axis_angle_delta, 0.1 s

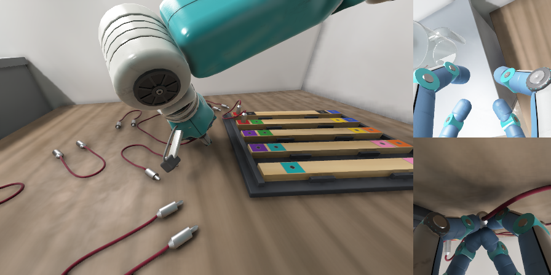R 468 -8 32, 65 -25 -72, 73 47 50, 1, tips 0 -11 121, 13 0 123, 0 3 118, -5 0 119. L 464 459 429, 52 23 -82, 51 -85 8, 35, tips 0 24 123, 24 0 123, 0 -24 123, -24 0 123. Base. Head -3 32. Camera 168 -5 198, 85 -4 -52, -5 -100 0

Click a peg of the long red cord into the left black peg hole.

right position: 0.8 0.3 5.2; rotation: 0.79 -0.26 -0.55 5.0; gripper: 0.0; thumb: 0.0 3.4 -3.1; index: -4.4 0.0 -5.1; middle: 0.0 -3.5 -4.3; ring: 3.5 0.0 -4.3
left position: 0.0 0.0 0.0; gripper: 3.5; thumb: 0.0 0.0 0.0; index: 0.0 0.0 0.0; middle: 0.0 0.0 0.1; ring: 0.0 0.0 0.0
base: 0.0 0.0 0.0
